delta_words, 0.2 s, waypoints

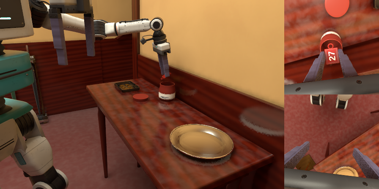R -189 116 625, 0 100 0, 33 0 94, 128. L 124 298 1102, 20 98 6, -29 0 96, 39. Camera 448, 0 36 93, 100 0 0

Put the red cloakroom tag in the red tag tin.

L right 2 down 9 close 39
